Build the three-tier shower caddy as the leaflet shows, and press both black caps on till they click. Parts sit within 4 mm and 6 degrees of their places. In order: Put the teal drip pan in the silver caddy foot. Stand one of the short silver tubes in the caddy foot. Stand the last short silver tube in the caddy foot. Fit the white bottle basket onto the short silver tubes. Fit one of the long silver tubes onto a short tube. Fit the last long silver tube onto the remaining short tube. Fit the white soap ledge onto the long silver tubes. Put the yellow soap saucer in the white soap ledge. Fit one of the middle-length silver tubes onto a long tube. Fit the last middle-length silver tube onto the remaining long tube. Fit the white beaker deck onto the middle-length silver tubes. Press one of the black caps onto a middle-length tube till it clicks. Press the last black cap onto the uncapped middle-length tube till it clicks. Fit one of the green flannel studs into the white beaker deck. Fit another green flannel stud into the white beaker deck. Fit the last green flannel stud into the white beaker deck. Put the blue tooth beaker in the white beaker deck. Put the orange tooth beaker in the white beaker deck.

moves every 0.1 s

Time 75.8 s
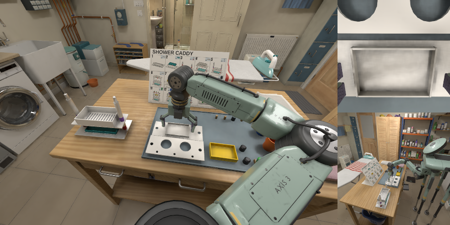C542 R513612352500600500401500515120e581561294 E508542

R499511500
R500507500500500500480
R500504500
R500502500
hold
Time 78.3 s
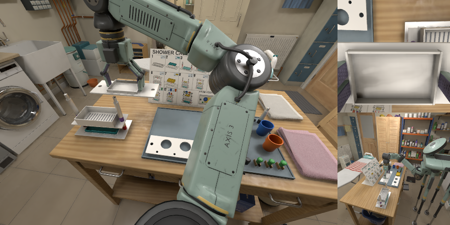C542 R461558355500600499401500512107e539530319 E508542

R450493503501499500500e455495515
R449494503e454494511
R449497504501499501500e453496509
R452501504e456500508
R456505503e460502506
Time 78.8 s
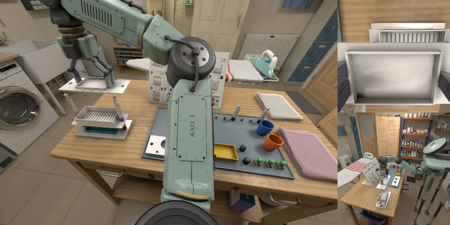C542 R434557357500600499401500511107e513528325 E508542

R466511502500499500500e471505505
R477515502e483507504
R488515502
R495510501
R499506500
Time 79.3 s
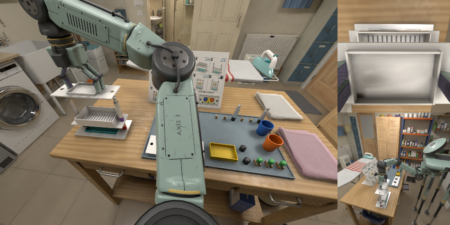C542 R424563358501600500400501510107e504531327 E508542

R500503500
hold
hold
hold
R501503500
R501506499
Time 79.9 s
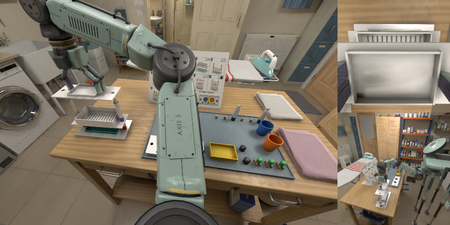C542 R425565358501600500400501510107e504532328 E508542

R500507499
R500507499
R500507500
R500507500
R500510500e505502500
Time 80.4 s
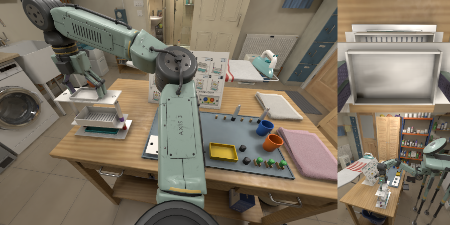C542 R425569357500600500400500510107e506534329 E508542

R500513500
R500511500
R501508500500500500510
R501505500
R500502500
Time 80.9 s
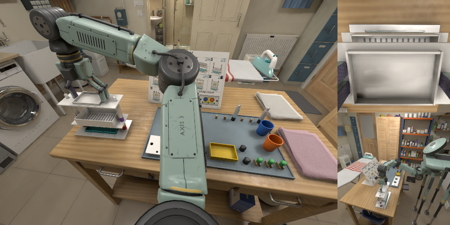C542 R425574357500600500400500510116e507536330 E508542

hold
hold
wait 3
R500496500
R500491500
R503482499
